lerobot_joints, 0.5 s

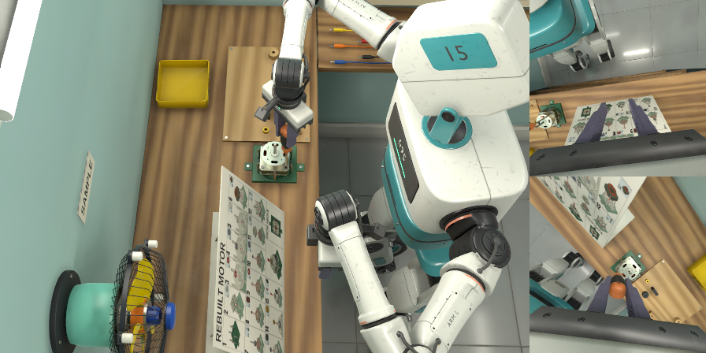R joints 104 48 -87 121 -75 96 44, 364 -177 220, 0 0 -100, 51 -86 0, 31. L joints 109 47 -79 121 -66 104 -111, 339 176 283, 0 0 -100, 16 99 0, 51. Torso joints 371. Base. Camera 526 628 1578, -6 -46 -89, -99 14 -1
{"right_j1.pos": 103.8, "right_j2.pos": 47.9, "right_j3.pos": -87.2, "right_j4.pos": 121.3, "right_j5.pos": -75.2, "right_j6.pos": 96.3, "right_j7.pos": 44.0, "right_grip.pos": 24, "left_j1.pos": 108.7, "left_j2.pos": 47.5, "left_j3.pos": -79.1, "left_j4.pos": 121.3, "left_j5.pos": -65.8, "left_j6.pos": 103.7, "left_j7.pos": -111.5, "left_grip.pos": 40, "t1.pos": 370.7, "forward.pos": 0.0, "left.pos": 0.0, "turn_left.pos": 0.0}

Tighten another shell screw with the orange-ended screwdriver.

{"right_j1.pos": 104.9, "right_j2.pos": 48.2, "right_j3.pos": -88.7, "right_j4.pos": 121.3, "right_j5.pos": -75.0, "right_j6.pos": 95.4, "right_j7.pos": 60.4, "right_grip.pos": 17, "left_j1.pos": 108.6, "left_j2.pos": 47.4, "left_j3.pos": -79.1, "left_j4.pos": 121.2, "left_j5.pos": -65.8, "left_j6.pos": 103.7, "left_j7.pos": -111.5, "left_grip.pos": 40, "t1.pos": 370.6, "forward.pos": -0.1, "left.pos": 0.0, "turn_left.pos": 0.0}
